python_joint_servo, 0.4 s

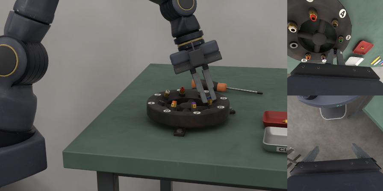R joints -31 26 21 75 -21 97 52, 376 11 295, 0 0 -100, 0 100 0, 110. L joints 47 5 -27 107 22 36 -117, 235 596 65, 34 16 -93, 39 87 29, 10. Torso joints 466. Camera 1119 -15 408, -85 43 -30, 45 89 -2
right.servo_j([-0.544, 0.450, 0.372, 1.303, -0.375, 1.696, 0.909])
right.gripper.move(0.110)
left.servo_j([0.818, 0.086, -0.463, 1.872, 0.380, 0.632, -2.034])
left.gripper.move(0.010)
torso.move(0.466)

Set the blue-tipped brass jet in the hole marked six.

left.servo_j([0.859, 0.077, -0.422, 1.870, 0.376, 0.638, -2.528])
left.gripper.move(0.007)
